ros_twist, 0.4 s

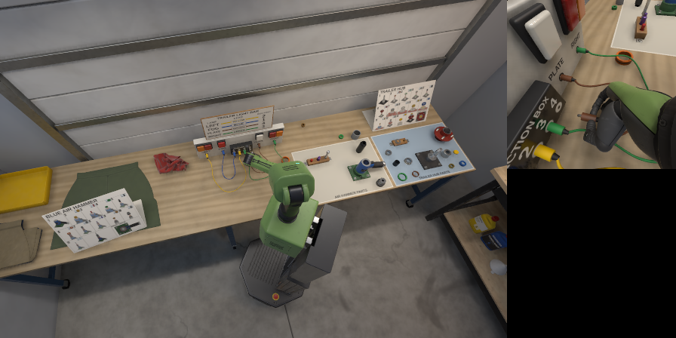R 409 -495 32, 56 -17 -81, -74 -55 -39, 3, tips 18 34 106, 19 58 108, 7 45 63, -10 43 56. Base. Camera 43 312 1600, 18 -42 -89, -92 -40 0

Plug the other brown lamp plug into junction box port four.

twist: {linear: {x: 0.002, y: -0.002, z: -0.001}, angular: {x: 0.00, y: 0.00, z: 0.00}}
gripper: {position: 0.000}
thumb: {thumb_x: 0.000, thumb_y: 0.000, thumb_z: 0.000}
index: {index_x: 0.000, index_y: 0.000, index_z: 0.000}
middle: {middle_x: 0.000, middle_y: 0.000, middle_z: 0.000}
ring: {ring_x: 0.000, ring_y: 0.000, ring_z: 0.000}
cmd_vel: {linear: {x: 0.000, y: 0.000}, angular: {z: 0.000}}
